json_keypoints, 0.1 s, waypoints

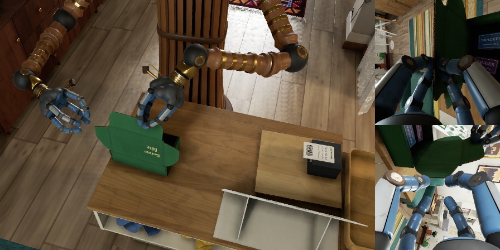R 748 -262 1025, 37 90 -24, 72 -11 69, 45, tips 0 -32 179, 32 0 179, 0 32 179, -32 0 179. L 769 -5 1109, 55 -50 -66, -80 -55 -25, 4, tips 0 11 177, 14 -2 179, 1 -13 178, -12 2 177. Base. Camera 1537 283 2119, -61 -11 -78, -19 98 1
{"right": {"points": [704.0, -370.1, 1054.6, 724.6, -258.9, 1003.1, 771.2, -265.7, 1047.7], "thumb": [0.0, -32.2, 178.7], "index": [31.8, 0.4, 178.5], "middle": [0.3, 32.2, 178.9], "ring": [-31.8, 0.0, 178.8]}, "left": {"points": [702.1, 55.2, 1188.6, 759.3, -11.7, 1106.1, 778.0, 1.3, 1111.9], "thumb": [0.0, 10.6, 177.3], "index": [14.0, -2.1, 178.6], "middle": [1.2, -12.5, 177.6], "ring": [-12.1, 2.3, 177.0]}, "base": [0.0, 0.0, 0.000]}

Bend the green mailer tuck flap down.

{"right": {"points": [704.9, -370.0, 1054.4, 725.5, -258.8, 1002.8, 772.1, -265.7, 1047.4], "thumb": [0.0, -31.9, 178.9], "index": [31.8, 0.4, 179.4], "middle": [0.3, 31.9, 179.3], "ring": [-32.1, 0.0, 179.4]}, "left": {"points": [686.4, 55.9, 1161.6, 756.2, -11.5, 1090.2, 771.3, -0.9, 1097.8], "thumb": [0.0, 3.1, 172.9], "index": [-1.1, 2.4, 170.5], "middle": [-0.4, 0.3, 170.4], "ring": [-1.1, 0.3, 170.0]}, "base": [0.2, -0.2, 0.000]}
